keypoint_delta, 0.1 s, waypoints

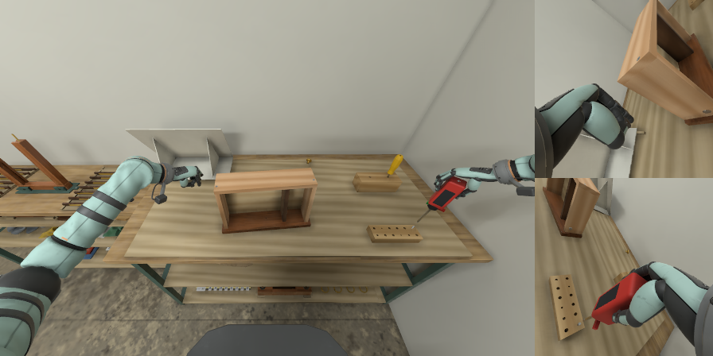R 565 430 395, -10 99 -2, -57 -5 82, 35, tips 3 16 103, 19 61 105, 4 64 106. L -246 464 467, 9 95 29, -74 26 -62, 0, tips 18 -37 68, 15 -40 105, 5 -37 63. Base. Head 0 42. Camera 684, 0 68 73, 100 0 0

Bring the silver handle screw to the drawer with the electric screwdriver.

R500518499493499513509500489t509527493i497485496m500486495 L500500500498500499499500499t501500500i500501500m500500500 B500500500 E501500
